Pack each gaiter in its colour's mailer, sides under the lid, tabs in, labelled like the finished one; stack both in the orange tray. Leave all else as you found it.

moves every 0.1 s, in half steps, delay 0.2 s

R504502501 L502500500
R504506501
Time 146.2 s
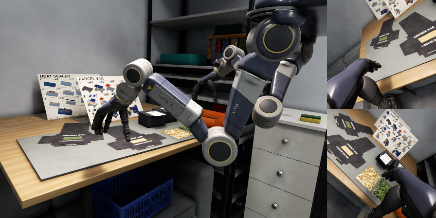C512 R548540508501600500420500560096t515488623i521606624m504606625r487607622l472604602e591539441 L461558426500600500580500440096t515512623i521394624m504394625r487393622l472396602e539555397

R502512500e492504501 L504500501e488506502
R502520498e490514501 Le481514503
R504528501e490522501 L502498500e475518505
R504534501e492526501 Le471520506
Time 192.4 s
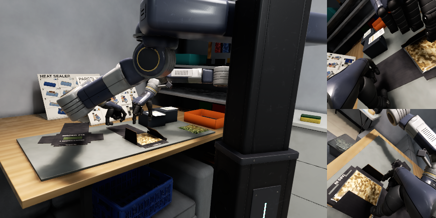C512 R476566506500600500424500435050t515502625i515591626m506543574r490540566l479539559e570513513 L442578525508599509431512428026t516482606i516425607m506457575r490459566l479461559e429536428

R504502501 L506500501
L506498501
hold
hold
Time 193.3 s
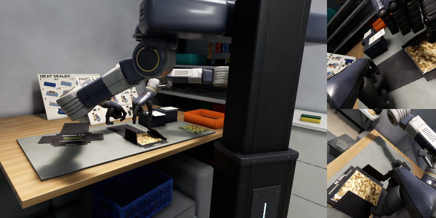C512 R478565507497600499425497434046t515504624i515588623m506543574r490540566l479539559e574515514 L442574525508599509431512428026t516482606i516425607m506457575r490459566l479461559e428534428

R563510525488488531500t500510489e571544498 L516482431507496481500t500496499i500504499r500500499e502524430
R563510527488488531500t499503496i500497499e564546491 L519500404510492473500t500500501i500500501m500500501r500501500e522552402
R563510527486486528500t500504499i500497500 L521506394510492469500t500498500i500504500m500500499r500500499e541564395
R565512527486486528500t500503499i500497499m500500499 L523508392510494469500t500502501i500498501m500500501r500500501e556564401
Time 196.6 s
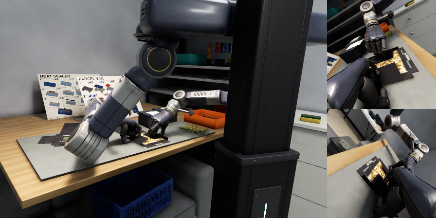C512 R492588509469595497441478422021t517521606i517570605m506544575r490540566l478539560e592537508 L468588492531595503442522422021t516479606i517430606m506457575r490460566l479461559e448557397

R491510489 L510506503t500499501i498495503
R491510489502498498500i499505504 L509502505
Rt498503499i499504504 L509500505498500502500i498494503
L509500505495502503500i499496503
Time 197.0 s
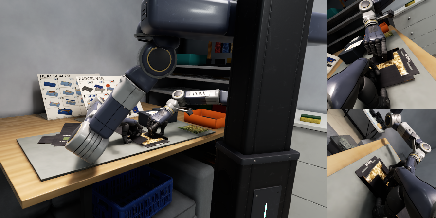C512 R491588508470595499441480422024t518519607i517573607m506544575r490540566l478539560e591536508 L470587493531595503442522422021t516479607i517429606m506457575r490460566l479461559e448557398

Rt498505498i500498500m500500499r500500499 L511500506495502503500t501498499i499497502
Rt499508498i501495499m500500497r500500498l501500498 L513500506496502501500
Rt499511497i501492498r500500497l501500497 L513500506t501497498i499499501
Rt499515496i502488497m500500497r500500497 L513500506t501495498
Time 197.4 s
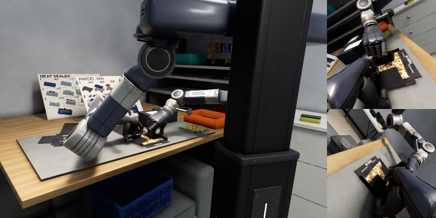C512 R491587508470595499441481422026t518518608i516575607m506544574r490540566l478539560e591536509 L470587494529596500441518421025t516481608i516425609m506457575r490460566l479461559e445556400

Rt499517495i502487496m500500497r500500497l501500497 L511500506500500500500t500497498i500502498m500500499r500500499
Ri501491498m500500497r500500497 Lt501490497i502509495m500500497r500500497l500500498
Rt499513497i500498501m500500497r500500497l500500498 Lt501482495i503516492
Rt499509498i499503503m500500497r500500497l500500498 Lm500500497r500500497l501500497
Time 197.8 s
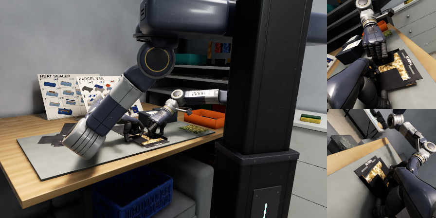C512 R491588508471596500440482422021t518519607i518565603m506544570r490540562l479539556e591536509 L471587494528596499440516422027t516483607i516426608m506457574r490460566l479461559e445555401

Rt499507498i499504503m500500497l500500498 Lt501485497i501508499m500500497r500500497
Rt499505498i499505503m500500497r500501497l500501498 Lt501503501i498489505m500500502r500500502l500500502
Rt499503498i499505503r500501499 L504500501m500500502r500500502l500500502
R495504489495498503500t498501498i499505503r499502500l500501500 L502496498505498497500t500506501r500499503
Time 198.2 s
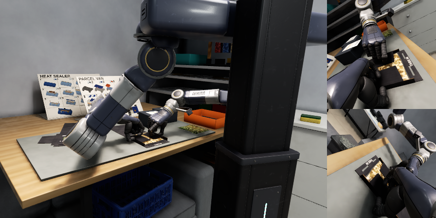C512 R491588509471596500440482422019t518521608i518567604m506544566r490540559l479539554e591536509 L472587495528596499440516422011t516474605i519440603m506457570r490460562l479461556e445556401

R497490492488496511500t498500499i499504503m500500502r499501502l500500501 L497488495516496488500m500500502r500500502l500500502
R501478494481494518500m500500504r500501503l500500502e503508496 L495480491525494481500
R504470499477492519500i500502501m500500504r500500503l500499503 L493474489525496483500
R509468505480498511500m500500504r500500503 L490472483519504497500e507498481
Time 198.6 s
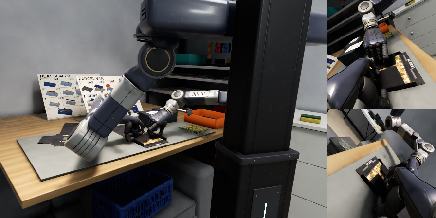C512 R490586507466594493443474422021t517521607i517572607m506544566r490541559l478540554e591538508 L471585495534594507443526422024t516481607i517428607m506457573r490460566l479461559e450559397

R516472514489508492500t500500499r500499502l501499502 L481470475510514514500t501498500
R521472523497516477500t500500501i499500501m500500502 L472474480503516525500t500501500i500497500
R519470525500518472500t501496509i499504509m500500502r500500502l501500502 L462484511498512526500
R511464524504518470500t500487516i498513516m500500503r500500502l500500502 L453492546497508522500
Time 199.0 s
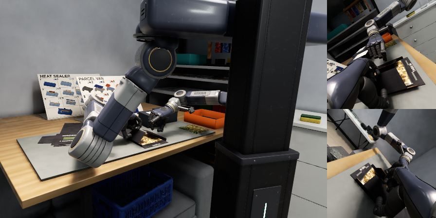C512 R492579509465592483442464427022t517522606i517573607m506544571r490541563l479539557e593535509 L468578491532593516438533429023t517480607i517427607m506457574r490460566l479461560e448556394

R492454517508514469500t501482516i499516515m500500503r500500502 L449500574496502516500
R471452504512510471500t499487509r500500502l500500502e454422528 L447506588496498512500e446454583
R453460487512506473500t499493503i500505502e435428519 L447508590496496512500e456452587
R439474471511504479500t499497501r500500501e421444505 L445506587498496512500e468452588
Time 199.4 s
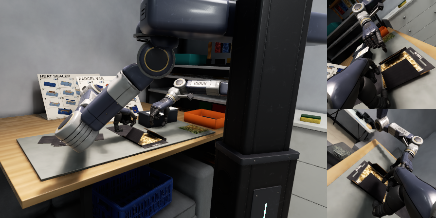C512 R493570514485598491427483434044t517507623i515589624m506544574r490540565l479539559e588522515 L456577503519598511431521431026t517482607i517425607m506457574r490460566l479461560e435547409

R425494457510502485500t500498500e410464492 L447506588498496512500
R433506458507502491500t499499500e423478485 L455506575499496510500
R465506477 L478504539499498506500
R495502493
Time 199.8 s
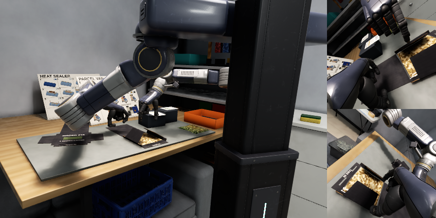C512 R479566507500600499424499435050t516502625i515591625m506544574r490541566l479539560e571514514 L444578522510599509431514429026t517482607i517425607m506457574r490460566l479461560e430538428

L503500496
hold
hold
hold
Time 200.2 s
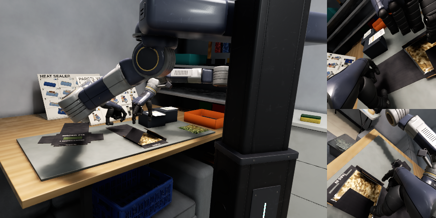C512 R476566506500600500424500435050t515502625i515591625m506544574r490541566l479539560e570513513 L442578525509599509431512428026t517482607i517425607m506457574r490460566l479461560e430537429

L498504498
R502500498 L498504498
hold
hold
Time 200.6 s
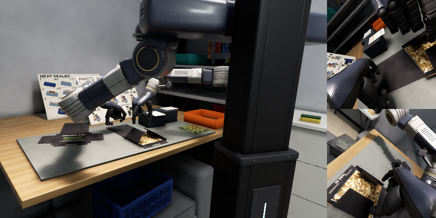C512 R476567506500600500424500435050t515502625i515591625m506544574r490541566l479539560e570513513 L441579525509599509431512428026t517482607i517425607m506457574r490460566l479461560e430537429

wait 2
Rt499498500i500503501
Rt499493500i500508500
Rt500488499i501512499
Rt501488498i501511498
hold
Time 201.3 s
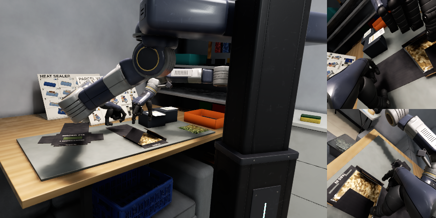C512 R476566506500600500424500435057t514498625i515597625m506544574r490541566l479539560e570513513 L441579525509599509431512428026t517482607i517425607m506457574r490460566l479461560e430537429

Rt500496499
hold
hold
R501520496t500510502i500494502 L504512499
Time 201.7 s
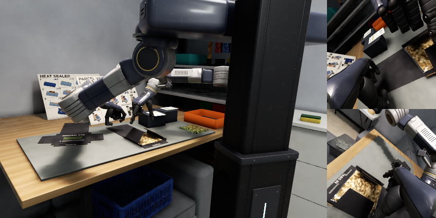C512 R476566506500600500424500435072t515487623i515606624m506544574r490541566l479539560e570513513 L441579525509599509431512428026t517482607i517425607m506457574r490460566l479461560e430537429

R499538494i499488502 L505522497
R501544496 L505528497
R502544498t500504500i500495500 L504528499
R502544498t500503500i500497500 L504526499
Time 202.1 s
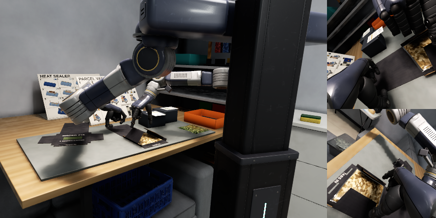C512 R475573505500600500424500435058t515497625i515595626m506544574r490541566l479539560e569517512 L442583525509599509432512428026t517482607i517425607m506457574r490460566l479461560e432539429

R502544498t500503500e495510495 L504524499
R504534499t500501500e496506497 L504518499
R502522498t500508501i500492501m500500498r500500498l500500498 L504512501
R502518500t500509501i500491501m500500497r500500497 L502510500
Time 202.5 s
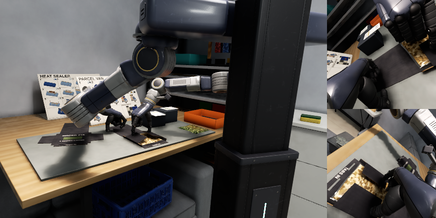C512 R476581505500600500424500435053t515500625i515592626m506544574r490541566l479539560e568521511 L442588525509599509431512428026t517482607i517425607m506457574r490460566l479461560e433541429

R504520501t500511501i501491501m500500497l501500497 L504508501
R504522501t500512501i501492500m500500497r500500497 L507506505
R504522501t500513501i501490500m500500497l500501498 L511506510
Rt500515501i501489500r500501498l500501498 L514508512t500499500
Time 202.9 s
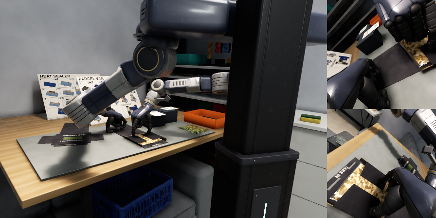C512 R475582505500600500424500435052t515499625i515589626m506544571r490540563l479539557e567521511 L443588525508599509431512428026t516482607i517425607m506457574r490460566l479461560e433541430

Rt500517501i501488500m500500498r500501498 L515508510
Rt500519500i501488499m500500498l500501498 L513508508500500500500
Rt500520500i501488499m500500497r500501498
Rt500518500i500494500m500500497r500500497l500501498
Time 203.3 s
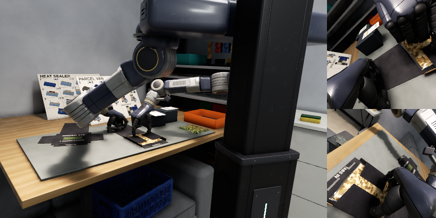C512 R475582505500600500424501435046t515501625i515581626m506544568r490541561l479540555e567521511 L444588527508599508432511428027t516483607i517425607m506457574r490460566l479461560e434541431

Rt500511500i500504501m500500497r499501497l500501498 Lt500497499
Rt500505500i500509501m500501498l500501498
Rt500499500i500512501l500500499 Lt500496499
Ri499512500m500500501l501499500
